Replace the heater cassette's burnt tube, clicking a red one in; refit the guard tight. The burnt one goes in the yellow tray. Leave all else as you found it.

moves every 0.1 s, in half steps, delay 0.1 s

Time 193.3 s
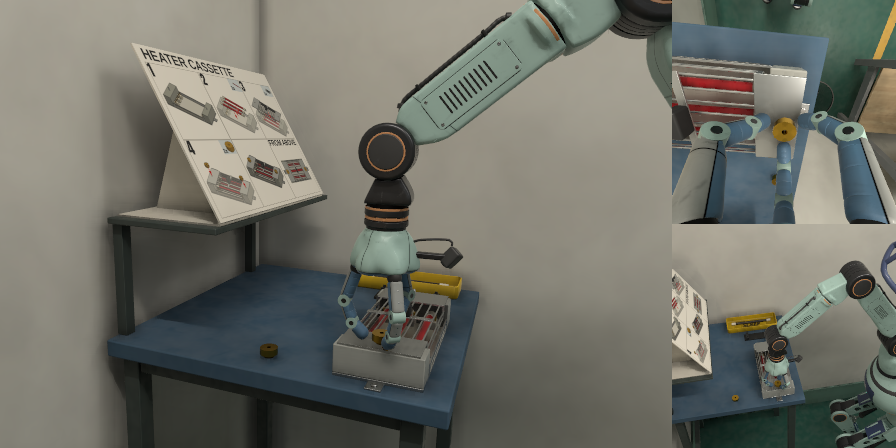C511 R515572415500600500437500423036t500474646i523513646m477513646e585460398

R500500500500382500500
R500500500500382500500
R500500500500380500500
R500500500500382500500t500504500i496498500m504498500
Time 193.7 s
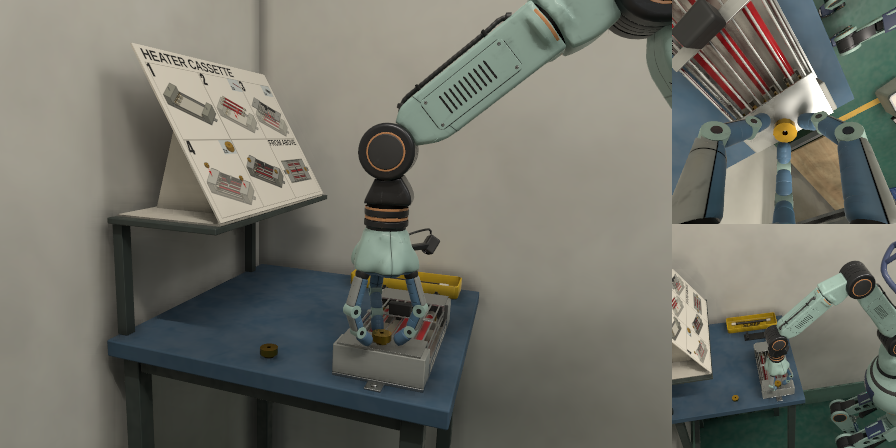C511 R515572415500600500521500402036t500474646i523513646m477513646e585460398

R500500500500384500500
R500500500500390500500t500504500i496498500
R500500500500426500500t500504500i496497500m504498500
R500500500500478500500t500503499i497498499m504498499
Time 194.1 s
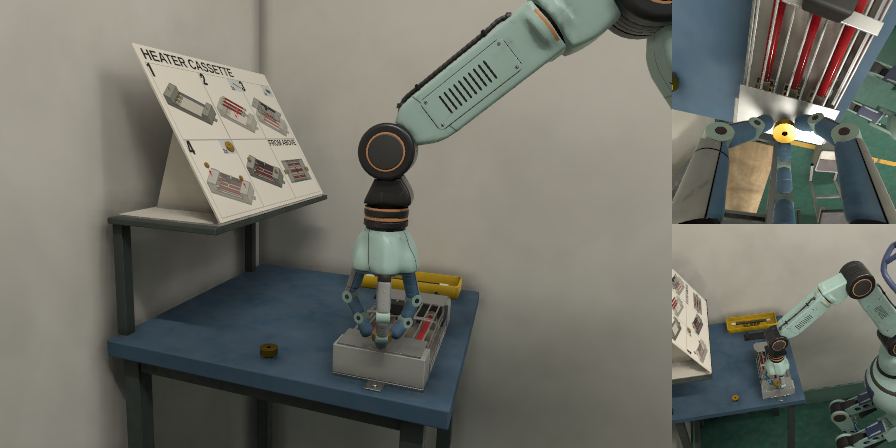C511 R515572415500600500585500448028t500478646i519511646m481511646e585460398

R500500500500542500500t500506497i492495496m508495496
R500500500500592500500t500509496i488493494m513493494
R500500500500616500500i487493493m513492493
R500500500500620500500i487494494m512492494
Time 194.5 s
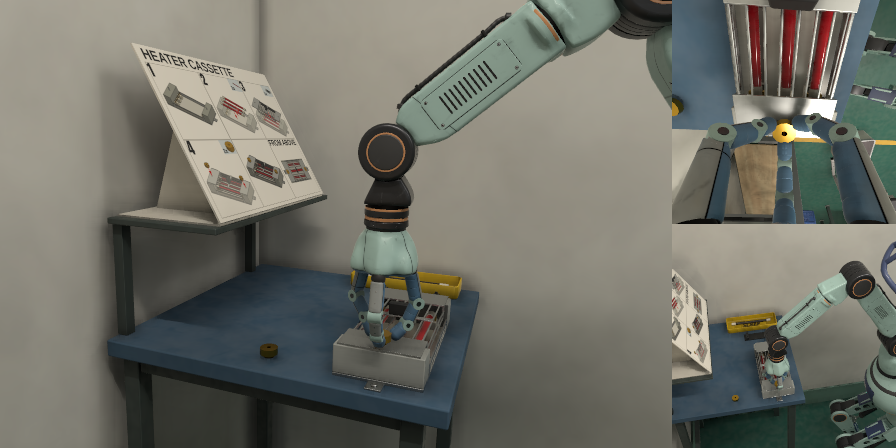C511 R516572415500600500558500419022t500482645i518509646m484511646e585460398

R500500500502620501500i487495494m511492494
R499498502502622501500
R499498502500620500500
R499500502500620500500
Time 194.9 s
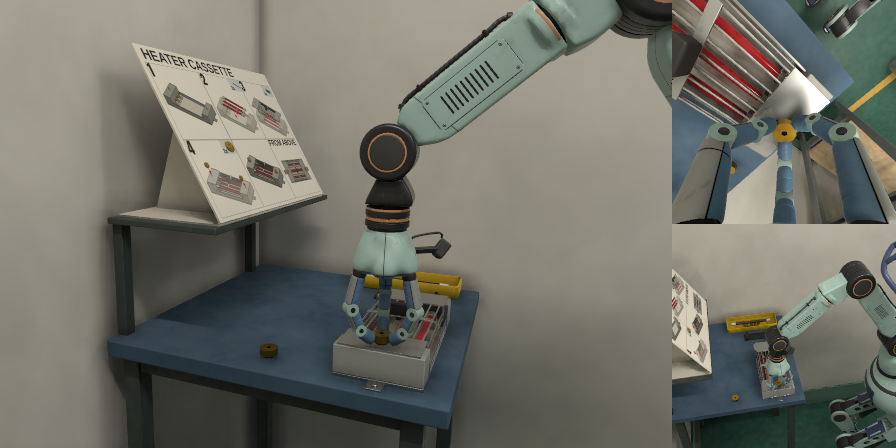C511 R516572415500600500473500404022t500482645i518509646m484511646e585460397

R499500502500620500500
R499498502500620500500
R499498502500620500500
R499498502500622500500
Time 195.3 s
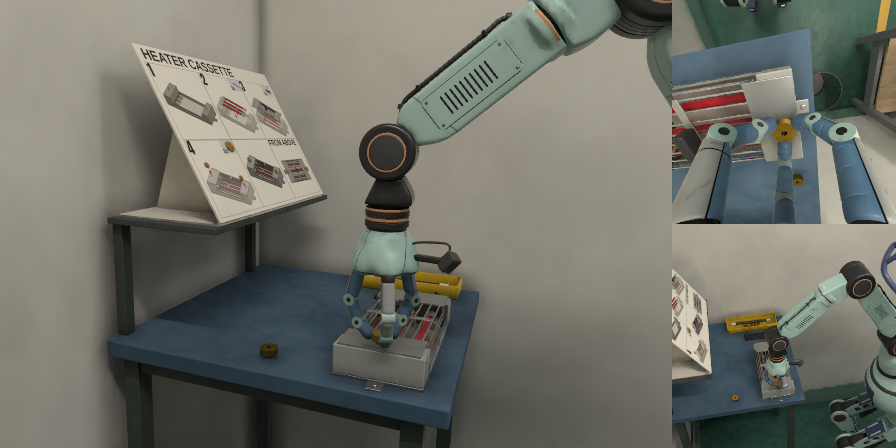C511 R516572415500600500408500460022t500482645i518509646m484510646e585460397

R499498502500620500500
R499498502500620500500
R499498502502620501500
R499498502502620501500i487497494m510492494
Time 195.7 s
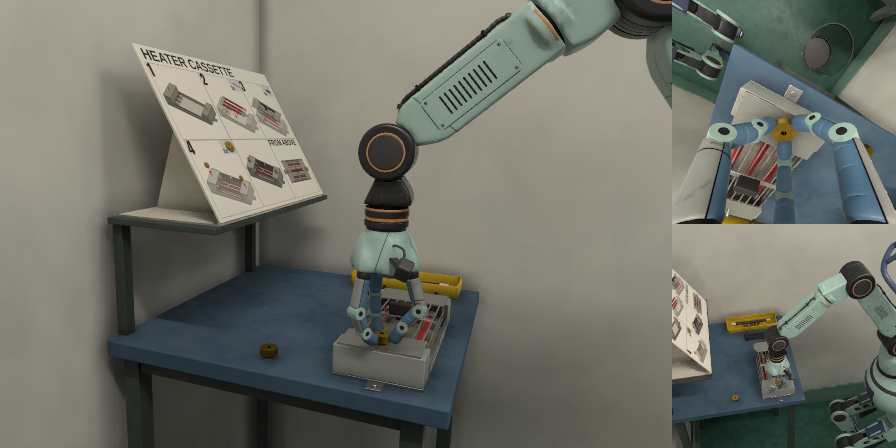C511 R516572415500600500412501548022t500481645i518508646m484510646e585460398

R499498502500618500500
R501498503500620500500
R501498503500620500500
R502498501502620501500
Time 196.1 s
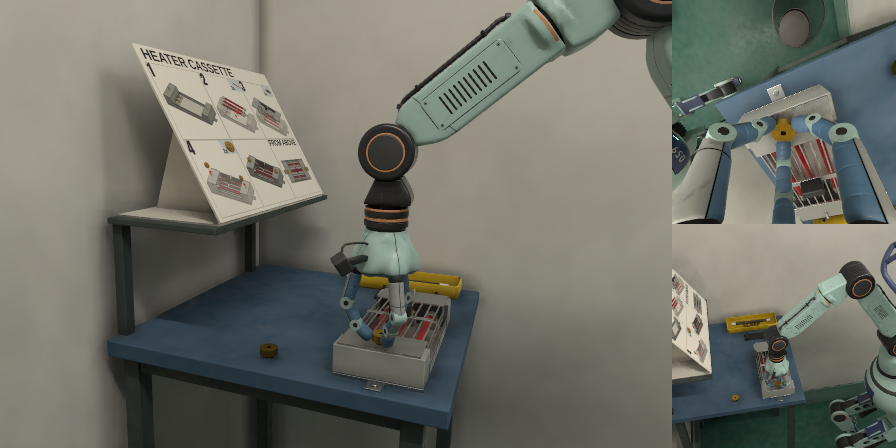C511 R515572415500600500482500598022t500481645i517509645m483509646e585460398

R500498500502620501500
R500498500500620500500
R500498500500622500500
R500498500500620500500t500508496i489495495m511494494
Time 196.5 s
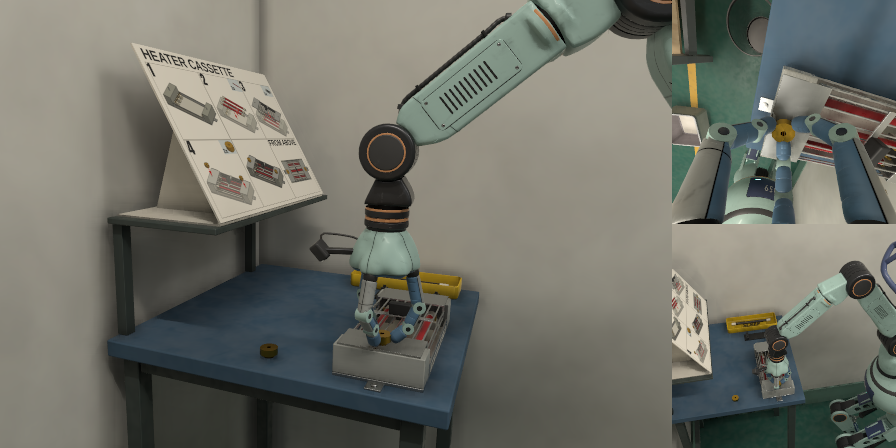C511 R515572415500600500566500576022t500481645i516509645m483509646e585460398

R500498500500620500500
R500498500500612500500
R500498500501570498500
R500498500501526498500
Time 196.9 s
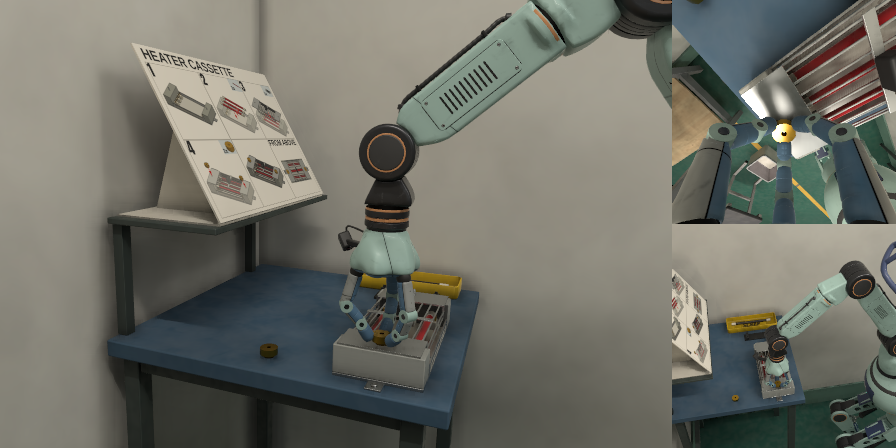C511 R515572415500600499600500502022t500482645i517509645m483510646e585460398

R500498500500504500500
hold
Rt500505498i491496496m509494496
R500498500500496500500t500502499i497499499m503498499
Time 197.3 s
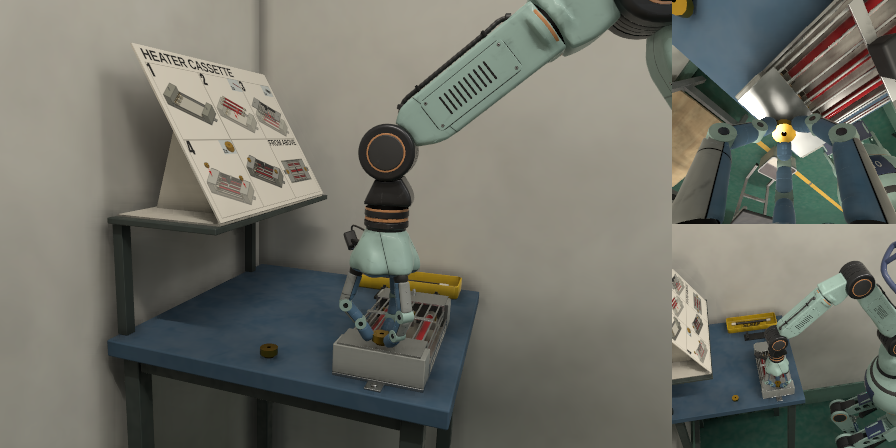C511 R515572415500600500600500498022t500482645i517509645m483510646e585460398

R500498500500486500500t500499500i501501500m499501500
R500498500500446500500t500497500i503502500m497502500
R500500500500406500500t500496500i503502500m497502500
R500500500500384500500i503501500
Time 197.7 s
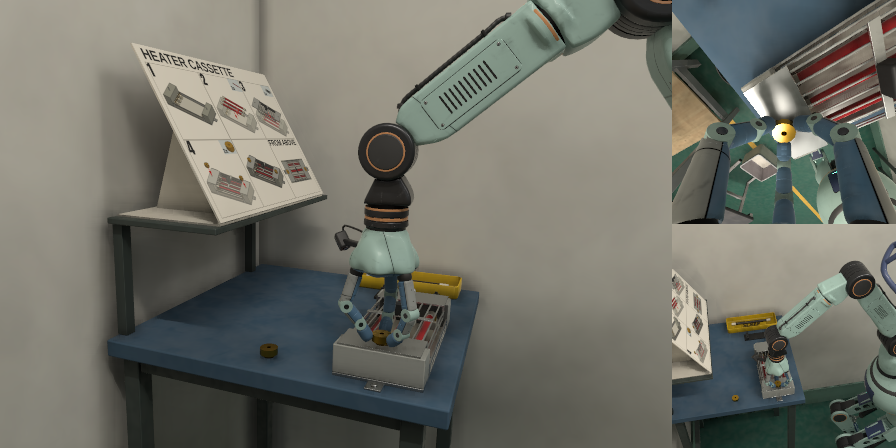C511 R515572415500600500597500526027t500479645i518511646m481511646e585460398

R502500501500382500500m499501500
R502500501500380500500t500498501i502501500m498501500
R500502500500380500500t500497501
R498502499500382500500i502502501
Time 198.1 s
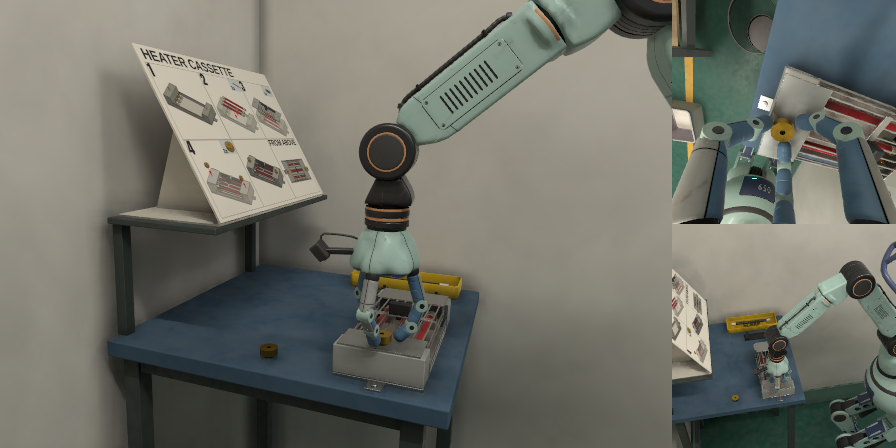C511 R516572415500600500541500591032t500476646i521512646m479513646e585460397

R500500500498382499500
R500500500498382499500m499500500
R500500500500380500500
R500500500500380500500
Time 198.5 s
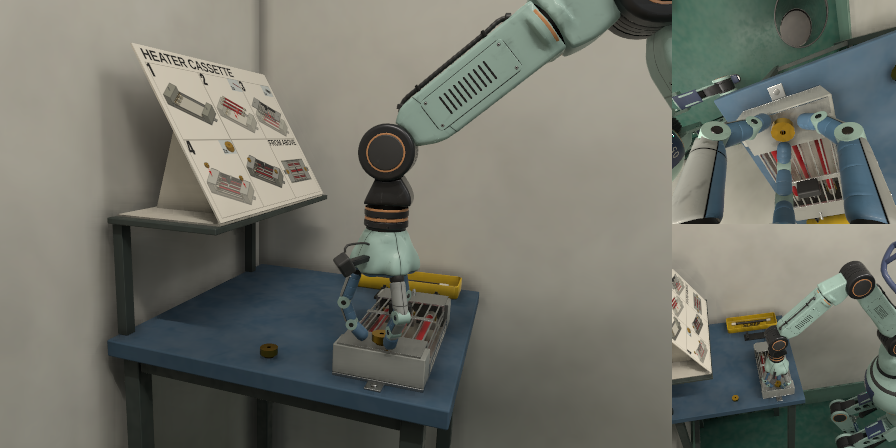C511 R515572415500600500456500590036t500474646i523513647m478513646e585460398

R500500500500380500500t500499500
R500500500498384499500
R500500500498384499500
R500500500500382500500
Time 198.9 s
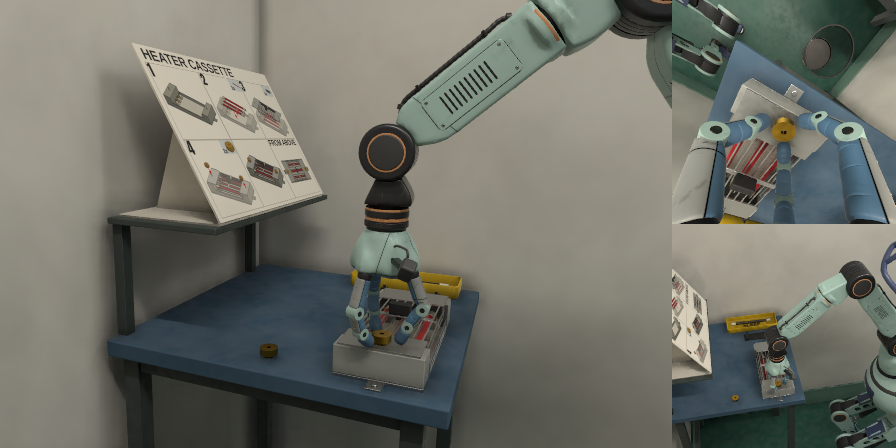C511 R515572415500600500403500523036t500474646i523513647m477513646e585460397

R500500500500382500500
R500500500500382500500
R500500500500382500500
R500500500500382500500
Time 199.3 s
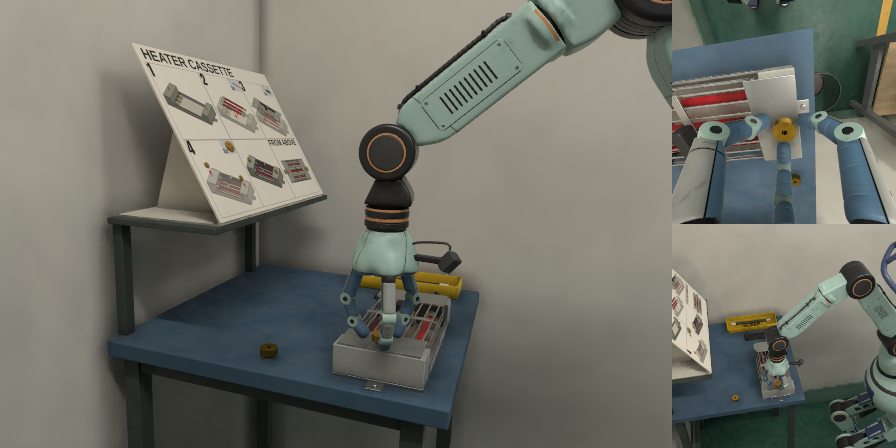C511 R515572415500600500421500438037t500473646i523513647m477513646e585460398

R500500500500382500500
R500500500500382500500
R500500500500382500500
R500500500500382500500
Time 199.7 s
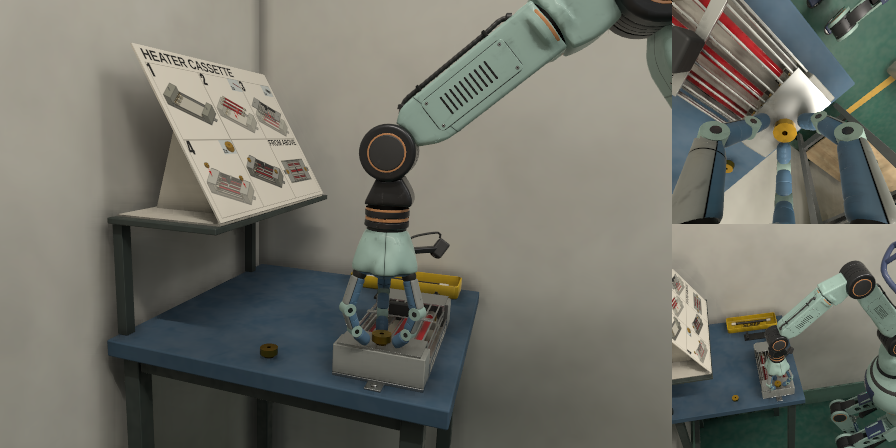C511 R515572415500600500498500400037t500473646i523513647m477513646e585460398

R500500500500382500500t500504500i496497500m504498500
R500500500500384500500
R500500500500390500500i495497500
R500500500500428500500t500504500i496498500m504498500
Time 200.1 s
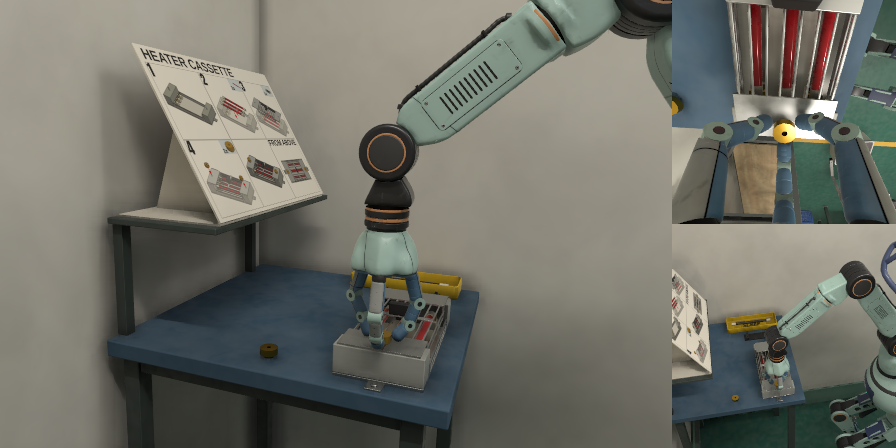C511 R515572415500600500576500435030t500477646i520511647m480511646e585460398

R500500500500476500500t500500501i498499499m501500500
R500500500500542500500t500503499i494497497m505497498
R500500500500594500500t500506497i490494495m510495495
R500500500500616500500t500510495i486493493m513492493
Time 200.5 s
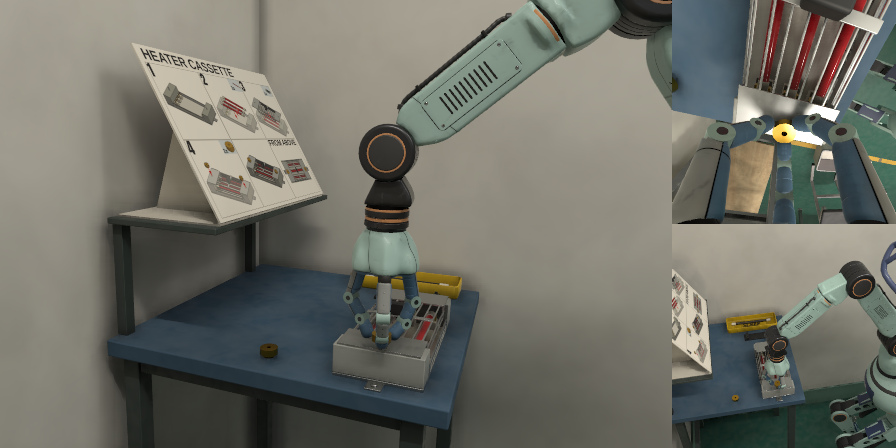C511 R516572415500600500575500434024t500479646i517509646m482511646e585460398

R500498500500620500500
R499498502500620500500t500507497
R497498501500620500500
R497498501500620500500
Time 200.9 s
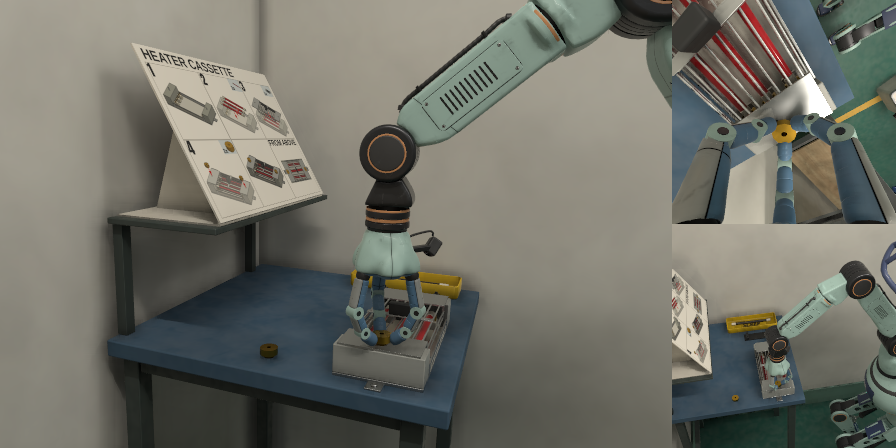C511 R516572415500600500496500400021t500482645i517507646m484511645e585460398

R497498501500620500500
R499498502500620500500i486496494
R499498502500622500500
R499498502501620498500
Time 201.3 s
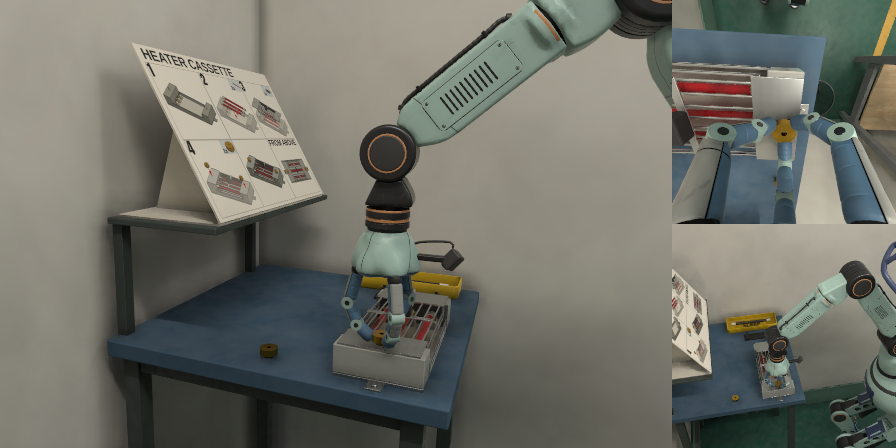C511 R516572415500600499419500442021t500482645i517507646m484510645e585460398

R499498502501620498500
R499498502502620501500
R499498502502620501500
R501498503500620500500
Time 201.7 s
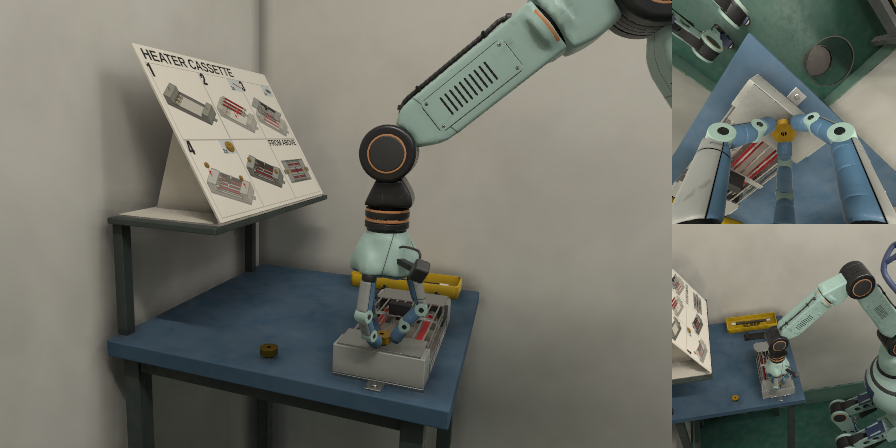C511 R516572415500600500404500527021t500481645i517507646m484510645e585460397

R501498503500620500500i485497493
R501498503500618500500
R501498503500620500500
R501498503500620500500
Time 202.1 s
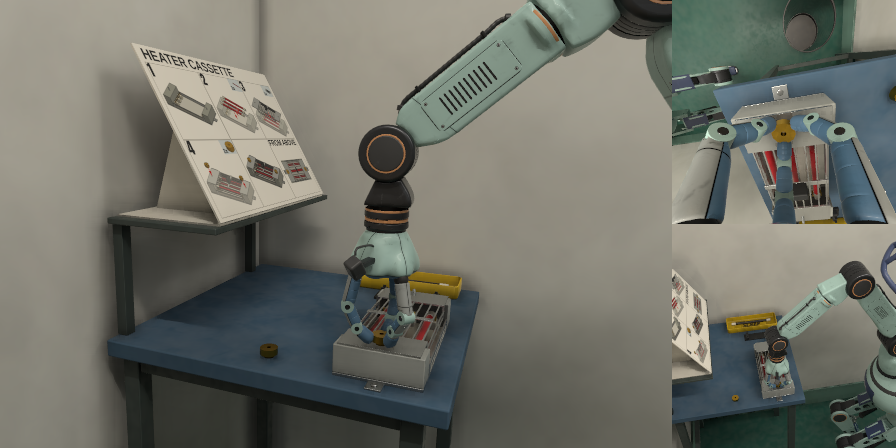C511 R515572415500600500461500592021t500481645i517507645m484510645e585460398

R501498503500618500500
R502498501500620500500
R502498501501620498500
R502498501501620498500
